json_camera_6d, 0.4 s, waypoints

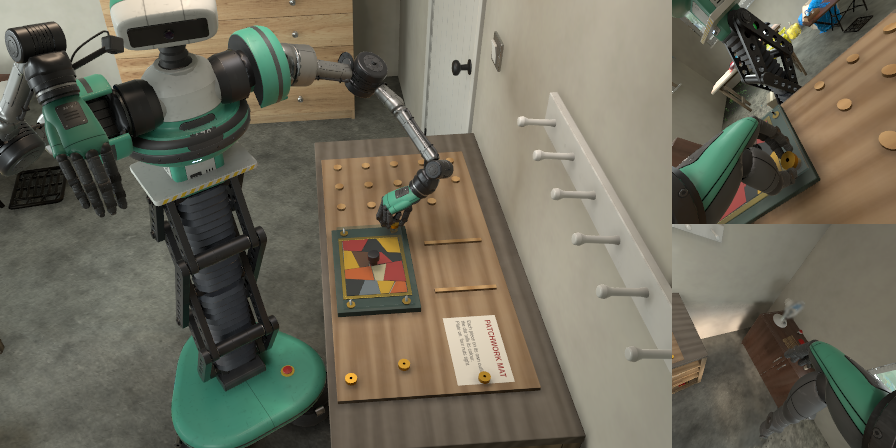R -352 -62 1041, 3 75 66, 54 54 -64, 96, tips 15 -12 123, 21 106 124, 4 106 125, -13 107 122, -28 104 102. L 160 -4 1896, -1 75 66, 100 0 1, 21, tips 15 -26 124, 24 -63 126, 6 -62 125, -10 -40 66, -22 -39 60. Base. Camera 1319, -4 -75 -66
{"right": {"position": [-0.352, -0.062, 1.041], "rotation": [0.840, -0.379, 0.388, 0.542, 0.542, -0.642], "gripper": 0.096, "thumb": [0.015, -0.012, 0.123], "index": [0.021, 0.106, 0.124], "middle": [0.004, 0.106, 0.125], "ring": [-0.013, 0.107, 0.122], "little": [-0.028, 0.104, 0.102]}, "left": {"position": [0.160, -0.004, 1.896], "rotation": [-0.011, -0.660, 0.751, 1.000, 0.000, 0.014], "gripper": 0.021, "thumb": [0.015, -0.026, 0.124], "index": [0.024, -0.063, 0.126], "middle": [0.006, -0.062, 0.125], "ring": [-0.010, -0.040, 0.066], "little": [-0.022, -0.039, 0.060]}, "base": [0.000, 0.000, 0.000]}

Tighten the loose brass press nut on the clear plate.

{"right": {"position": [-0.352, -0.062, 1.041], "rotation": [0.840, -0.379, 0.389, 0.542, 0.542, -0.642], "gripper": 0.096, "thumb": [0.015, -0.012, 0.123], "index": [0.021, 0.106, 0.124], "middle": [0.004, 0.106, 0.125], "ring": [-0.013, 0.107, 0.122], "little": [-0.028, 0.104, 0.102]}, "left": {"position": [0.162, -0.004, 1.897], "rotation": [0.790, -0.428, 0.440, 0.614, 0.542, -0.575], "gripper": 0.005, "thumb": [0.016, -0.040, 0.122], "index": [0.023, -0.054, 0.123], "middle": [0.006, -0.056, 0.123], "ring": [-0.010, -0.040, 0.061], "little": [-0.020, -0.040, 0.055]}, "base": [0.000, 0.000, 0.000]}
